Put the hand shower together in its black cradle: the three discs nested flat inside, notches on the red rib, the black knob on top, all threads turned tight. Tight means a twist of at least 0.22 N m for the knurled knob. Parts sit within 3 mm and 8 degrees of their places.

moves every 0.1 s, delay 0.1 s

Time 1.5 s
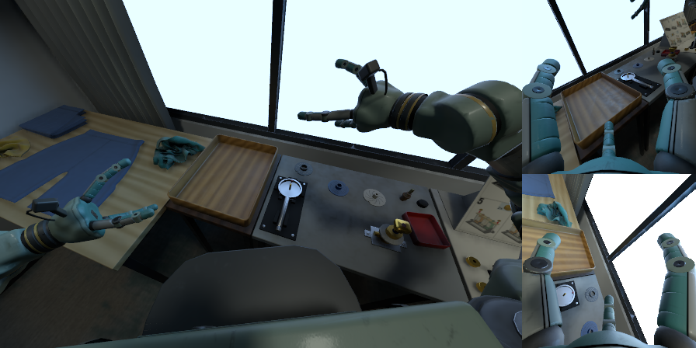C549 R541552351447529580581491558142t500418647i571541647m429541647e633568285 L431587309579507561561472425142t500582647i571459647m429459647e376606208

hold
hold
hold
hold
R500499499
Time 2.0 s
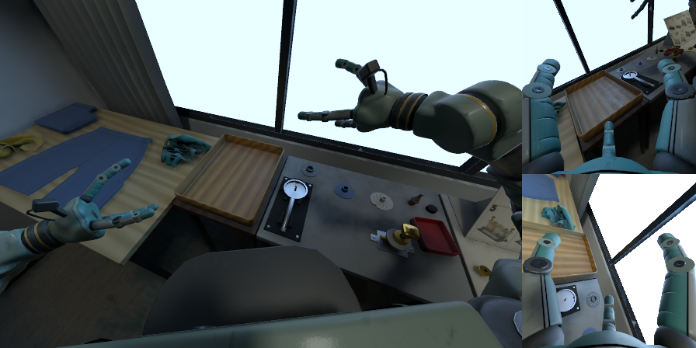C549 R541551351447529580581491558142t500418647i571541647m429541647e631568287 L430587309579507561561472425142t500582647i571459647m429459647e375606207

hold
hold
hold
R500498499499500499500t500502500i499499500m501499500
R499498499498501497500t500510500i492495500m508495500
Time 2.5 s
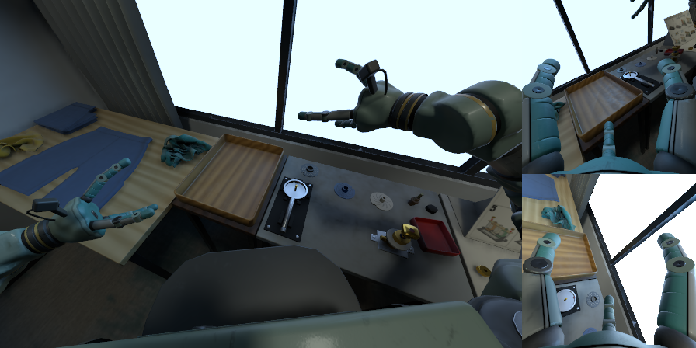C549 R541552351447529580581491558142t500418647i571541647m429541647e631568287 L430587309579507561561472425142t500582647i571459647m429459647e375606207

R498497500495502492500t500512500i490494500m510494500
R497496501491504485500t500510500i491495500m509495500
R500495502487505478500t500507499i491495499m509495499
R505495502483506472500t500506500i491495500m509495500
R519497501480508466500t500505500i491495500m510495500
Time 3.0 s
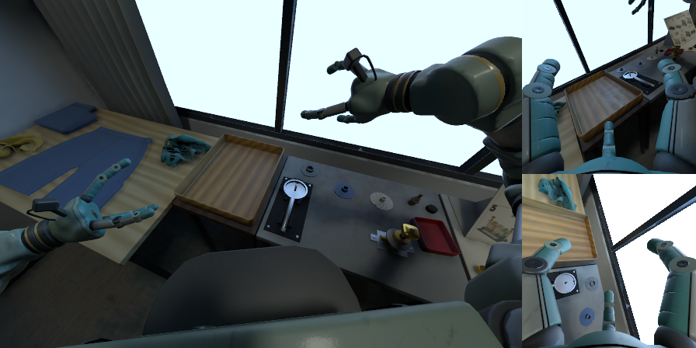C549 R541551352460550577581480555116t500433647i557533647m443533647e626559296 L430587309579507561561472425142t500582647i571459647m429459647e375606207

R533499500478509461500t500506500i490494500m510494500
R548503499479509461500t500507500i490494500m510494500
R557508498480509464500t500508500i490494500m510494500
R562514498482507469500t500508500i490494500m510494500e503464483
R563519498484505474500t500508500i490494500m510494500e507472479
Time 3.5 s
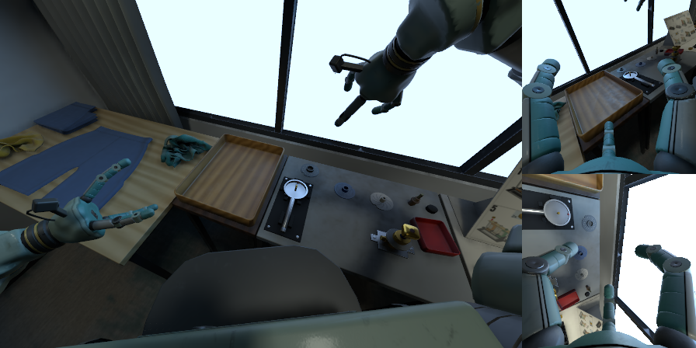C549 R562554352511583555568453556087t500444647i542524647m458524647e619531301 L431587309579507561561472425142t500582647i571459647m429459647e375606207

R562524498485504479500t500508500i490495500m510495500e511485480
R561527498487503483500t500508500i495498500m505497500e513494481
R558531498488502486500t500512500i496498500m504498500e514502483
R556535497488501490500t500512500
R553540496489501493500t500504499i492495498m508496498
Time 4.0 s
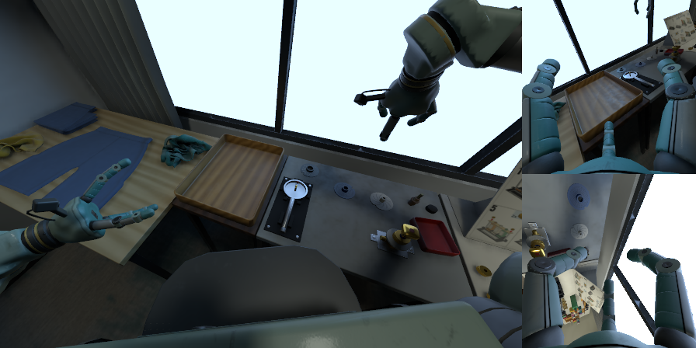C549 R591567351540585534556448565062t500458647i532519647m468519647e624524291 L430587309579507561561472425142t500582647i571459647m429459647e375606207

R550542497489500496500t500502500i499499500m501500500
R546546497490500499500t500502500
R542549497490499503500
R537553496491499506500
R533556496491498509500m499500500
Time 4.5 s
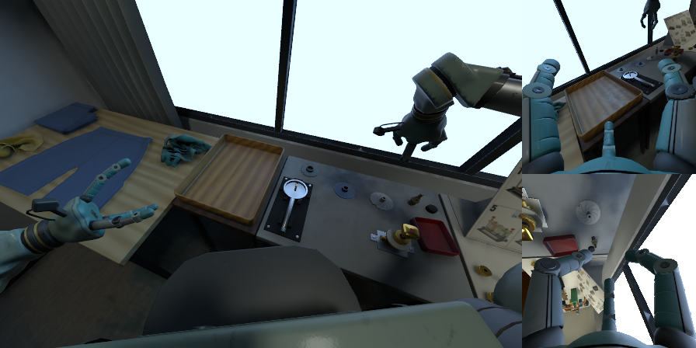C549 R614590350541589519554460574055t500464647i530518647m470518647e632535284 L430587309579507561561472425142t500582647i571459647m429459647e375606207

R527559497492498512500
R522560497492498514500
R515561497493498516500
R511561497493498518500
R506556498494498518500
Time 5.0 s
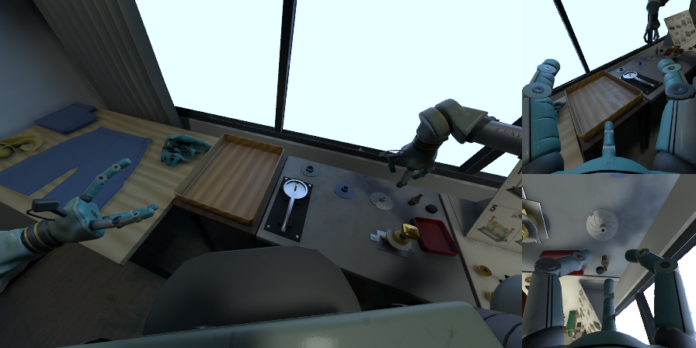C549 R624619348520598506558483579056t500464647i531518647m469518647e636548279 L430587309579507561561472425142t500582647i571459647m429459647e375606207

R503548499495498516500
R500533499498499511500
R499518499499500507500
R498506499
R499501499
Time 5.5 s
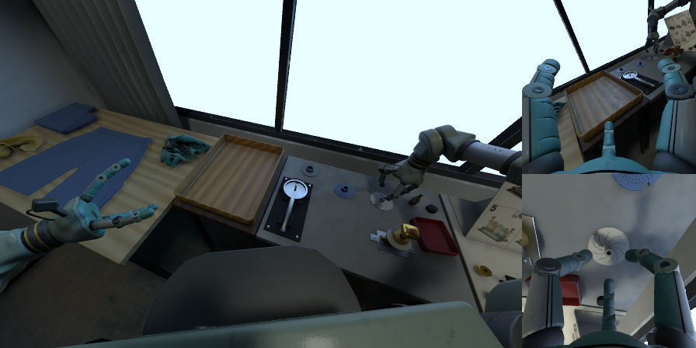C549 R625638348500600500559500581056t500464647i531518647m469518647e635556281 L430587309579507561561472425142t500582647i571459647m429459647e374606207

hold
hold
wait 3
R499496498
hold
hold
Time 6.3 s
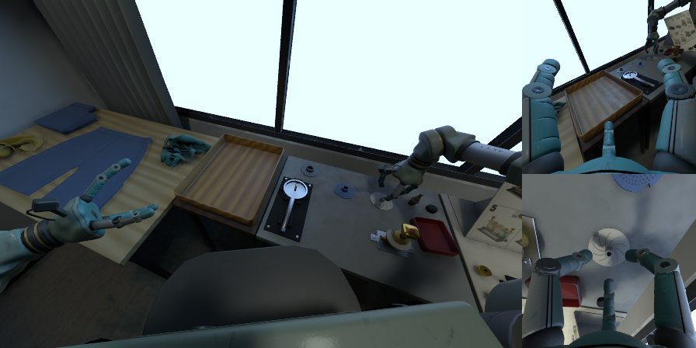C549 R625638347500600500559500581056t500464647i531518647m469518647e636556281 L430587309579507561561472425142t500582647i571459647m429459647e375606207

hold
R500501499t500503500i497498500m503498500
R500505499t500505500i495497500m505497500
R500512499t500505500
R500518499t500505500i495497500m505497500
R500522499t500505500i496498500m504498500
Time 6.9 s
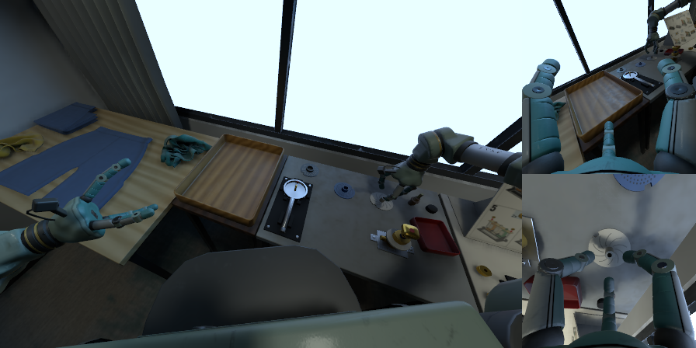C549 R625640347500600500559500581047t500468647i527515647m473516647e635557282 L430587309579507561561472425142t500582647i571459647m429459647e375606207

R500522499t500503499i495497498m505497498
R500517499t500509497i488493495m512493495
R500510499t500502499i497498499m503498499
Rt500505499i495497498m505497498
R499500499t500496502i506504503m494503503
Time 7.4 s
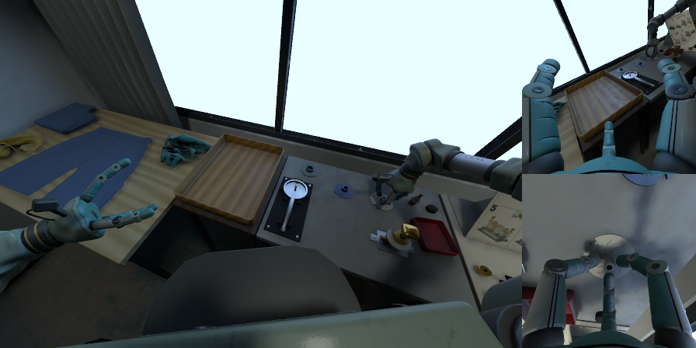C549 R625649347500600500559500581026t500477645i517510644m483510644e634560284 L430587309579507561561472425142t500582647i571459647m429459647e375606207

Rt500497502
hold
hold
R500499500t500505500i496497500m504498500
hold
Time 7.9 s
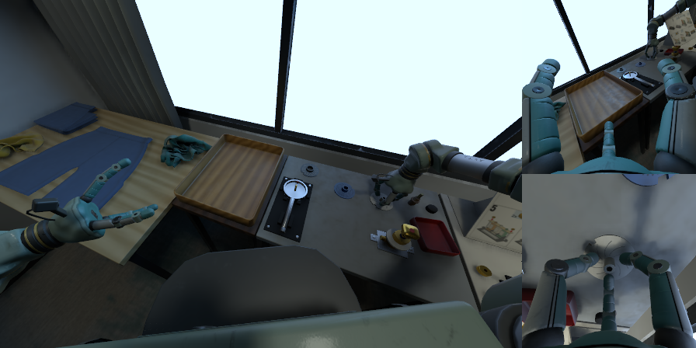C549 R625649347500600500559500581036t500474647i522513647m477513647e634561284 L430587309579507561561472425142t500582647i571459647m429459647e375606207

Rt500505500i495497500m505497500
R499499499t500505500i495497500m505497500
Rt500505500i495497500m505498500
Rt500505500i495497500m505497500
Rt500505500i495497500m505497500
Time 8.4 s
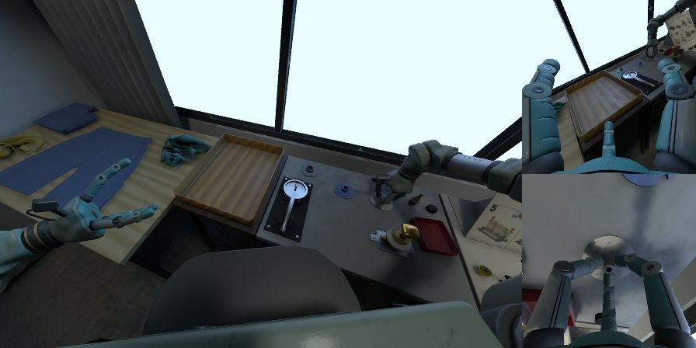C549 R625650348500600500559500581019t500483647i515509647m485509647e634561284 L430587309579507561561472425142t500582647i571459647m429459647e375606207

R500498499t500505500i495497500m505497500
R500495499t500503499i495497498m504497498
R498491500500502500500t500510494i486492491m514492491
R489482501500511500500t500517490i478488485m522488485
R477473502500523500500t500519489i476487483m523487483
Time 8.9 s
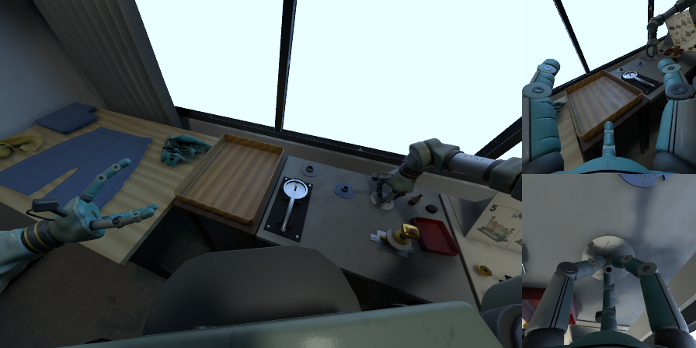C549 R624648348500600500560500580012t500486646i512506647m488507646e634560284 L430587309579507561561472425142t500582647i571459647m429459647e375606207

R460467504500536500500
R445467506500546500500
R436474507500551500500m522487485
R434483508500552500500
R433491507500552500500
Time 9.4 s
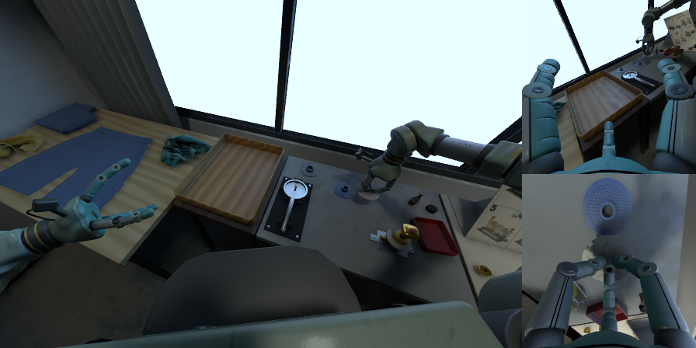C549 R602635351500600500597500526011t500486646i512506646m489507646e632557288 L430587309579507561561472425142t500582647i571459647m429459647e375606207

R431495508500552500500
R430497508500553501500
R429499508500554501500
R428500508500555501500
R426502508500557500500
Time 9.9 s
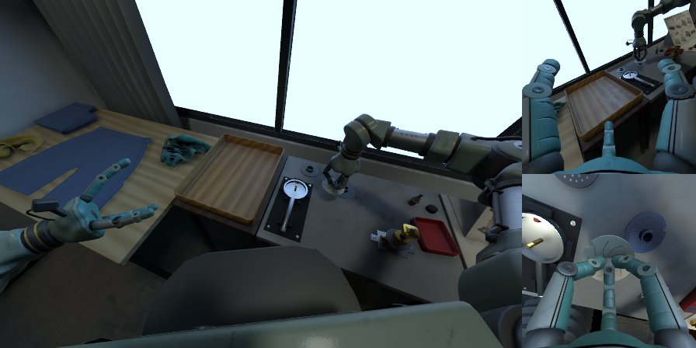C549 R569634355500600500582500443011t500486646i512506646m489507646e619560304 L430587309579507561561472425142t500582647i571459647m429459647e375606207

R429504508500556500500
R437504507500553500500
R452503505501545500500
R470502503501531500500
R486501501501517501500
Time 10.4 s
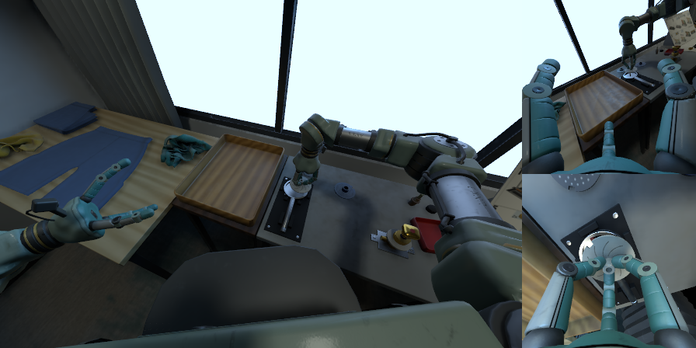C549 R540636358501600500513500401011t500486646i512506646m489507646e599568318 L431587309579507561561472425142t500582647i571459647m429459647e375606206

R496499500500507501500m521486485
R500499499
hold
hold
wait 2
R502499499
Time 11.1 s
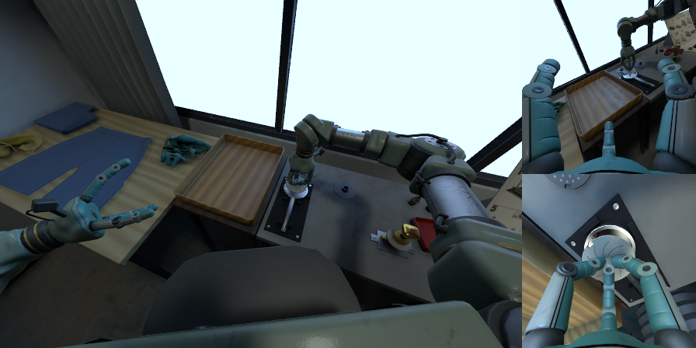C549 R537636359500600500503500400011t500486646i512506646m488507646e595570319 L431587309579507561561472425142t500582647i571459647m429459647e375606206

hold
R502499499
hold
hold
R501499498500505498500
R501499498501508497500
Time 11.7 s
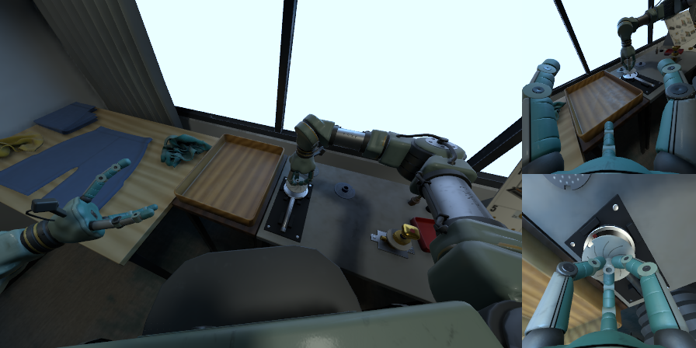C549 R537636359500600500503500400011t500486646i512506646m488507646e596570319 L431587309579507561561472425142t500582647i571459647m429459647e375606206

R500500498501507497500
R501501499
R501503499500501500500
R501505499
R501506499
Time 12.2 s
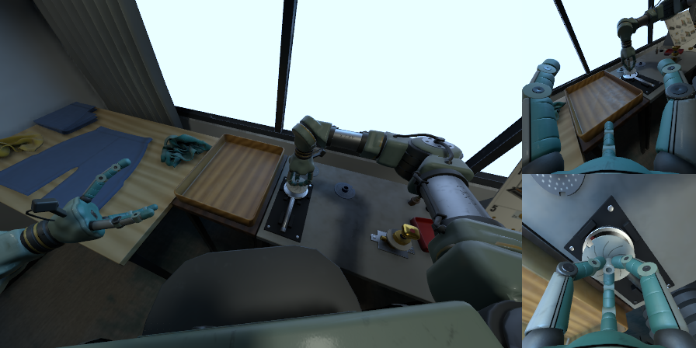C549 R538637359503600500495501400011t500486646i512506646m488507646e595571320 L431587309579507561561472425142t500582647i571459647m429459647e375606206

R501505499
hold
hold
hold
R500503500
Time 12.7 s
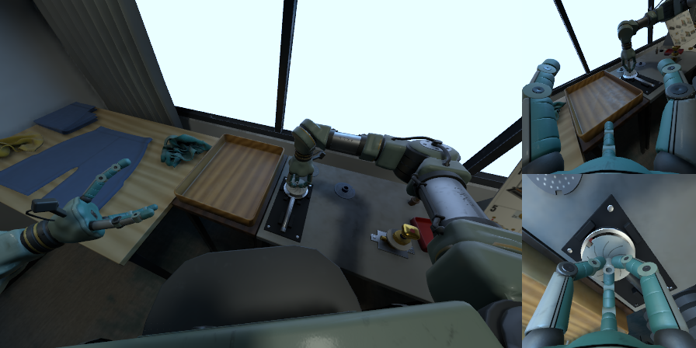C549 R538639359503600500495501400011t500486646i512506646m488507646e594572320 L431587309579507561561472425142t500582647i571459647m429459647e375606206

R500506500
R500508499
R501506499i476488483m520487486
R501504499
R501502499
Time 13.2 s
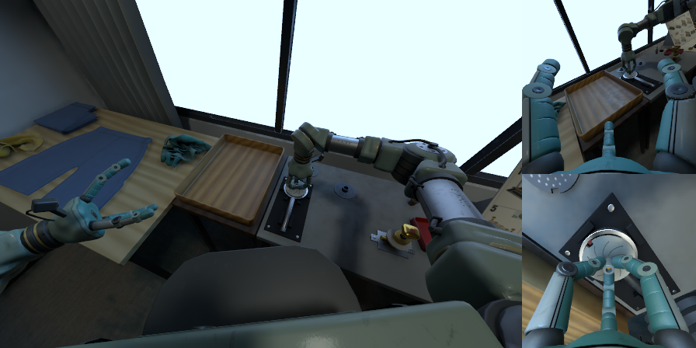C549 R537643359503600500495500400011t500486646i511506646m488506646e594574319 L431587309579507561561472425142t500582647i571459647m429459647e375606206

R501502499
R501503499
R501505499
R500506499
R500506499
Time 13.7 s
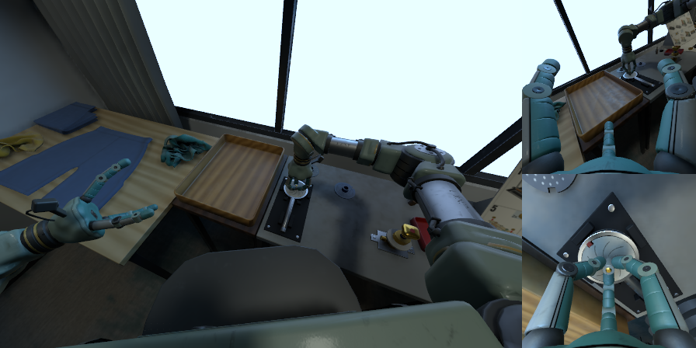C549 R537645359503600500495501400011t500486646i511506646m488506646e594575319 L431587309579507561561472425142t500582647i571459647m429459647e375606206

R501505499
R501503499
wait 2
Rt500509495i488493493m511493494
R501499499t500501500i499500500m501500500
R501498499t500499500i501501500m499501500
R501497499t500497500i502501500m498501500
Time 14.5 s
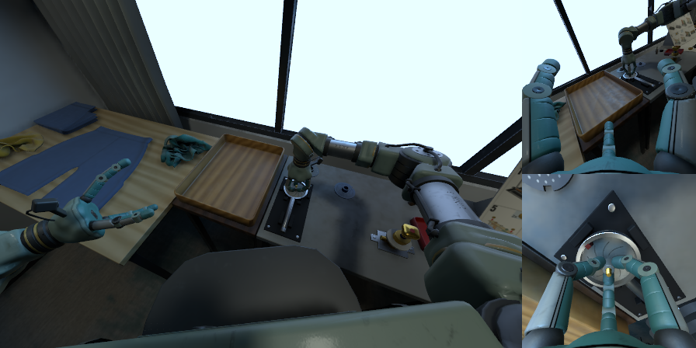C549 R537647359503600500495501400013t500485646i512507646m487507646e593576319 L431587309579507561561472425142t500582647i571459647m429459647e375606206

R501493499t500496499i503502499m497501499
R503486499503500500500t500492500i507504500m493504500
R511472499511500501500t500489500i511507500m490506500
R522462498519501502500
R539463498526503502500t500495500
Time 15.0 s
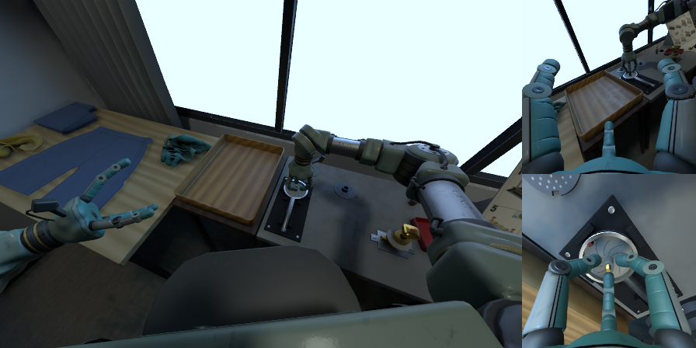C549 R539642359503600505495506400029t500477646i519511646m480511646e597574318 L431587308579507561561472425142t500582647i571459647m429459647e375606206

R553473498528504501500i503501500
R564486499521505499500
R568495502511505497500t500499500m499501500
R569504504498505497500
R568511505487505499500
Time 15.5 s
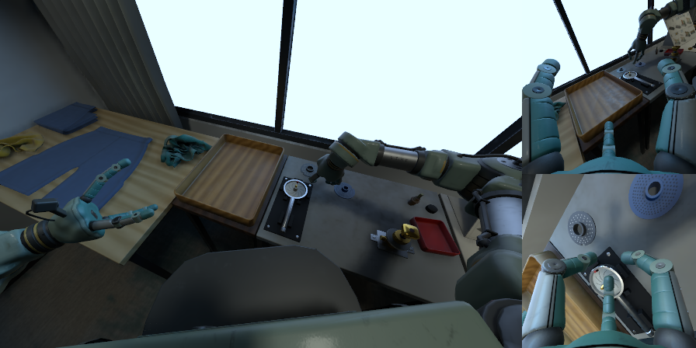C549 R563630360504592540489540409041t500471646i525514646m475514646e620569301 L430587309579507561561473425142t500582647i571459647m429459647e375606207

R560518505477505502500
R550521504472504505500
R532518503476503506500
R518511501484502505500
R507504500492500502500
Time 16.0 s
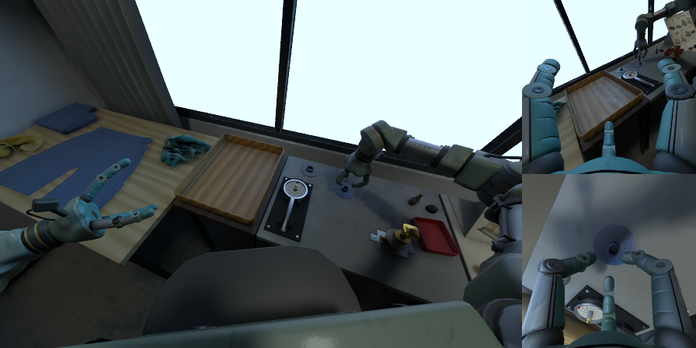C549 R589639361502600507482508402042t500471646i525514646m475515646e624568297 L430587309579507561561472425142t500582647i571459647m429459647e375606207

R502500499497500501500
hold
hold
hold
hold
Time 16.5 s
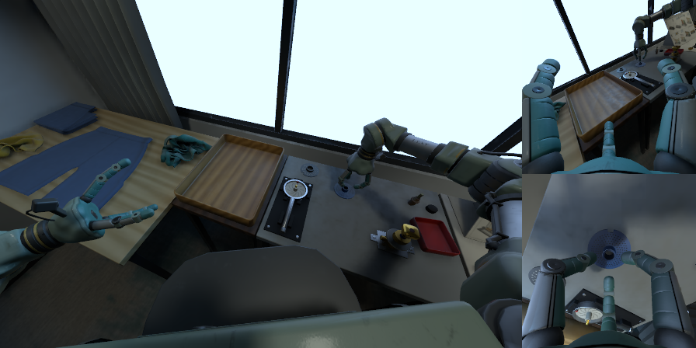C549 R591641361500600500481500402042t500471646i525514646m475515646e622568299 L430587309579507561561472425142t500582647i571459647m429459647e375606206

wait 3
R500500499
R500503498
R500509498
R500514498
R500518499
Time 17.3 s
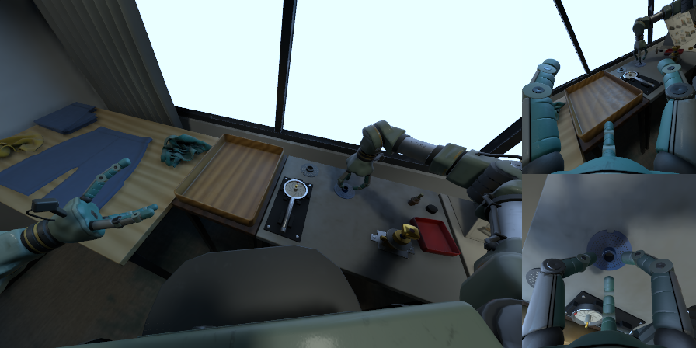C549 R591643361500600500481500402042t500471646i525514646m475515646e622569299 L430587309579507561561472425142t500582647i571459647m429459647e375606207

R500517499
R500513499
R500507499
hold
hold
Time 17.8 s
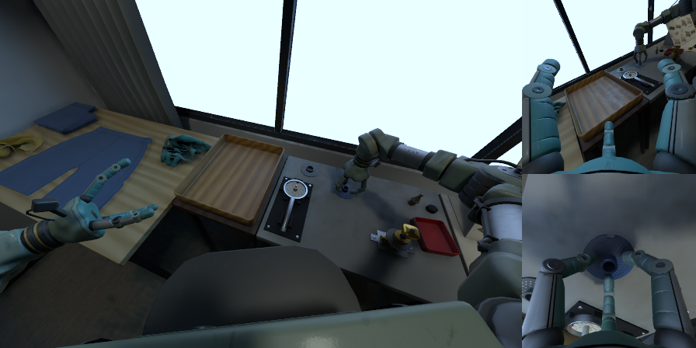C549 R591650361500600500481500402042t500471646i525514646m475515646e621572299 L430587309579507561561472425142t500582647i571459647m429459647e375606206

hold
R501500500t500503500i497498500m503498500
Rt500504500i496498500m504498500
Rt500504500i496498500
R500499499t500504500i496498500m504498500
Rt500504500i496498500m504498500
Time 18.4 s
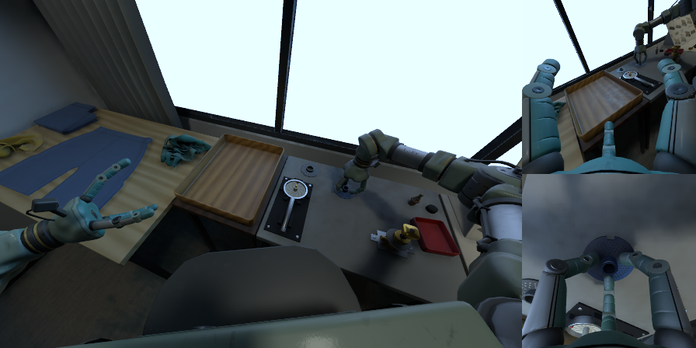C549 R591650361500600500481500402034t500475646i522512646m478513646e621573299 L430587309579507561561472425142t500582647i571459647m429459647e375606206

Rt500504500i496498500m504498500
Rt500504500i496498500m504498500
R500498499t500504500i496498500m504498500
R500494499t500504500i496498500m504498500
R498487499500498500500t500503499i495497498m504497498
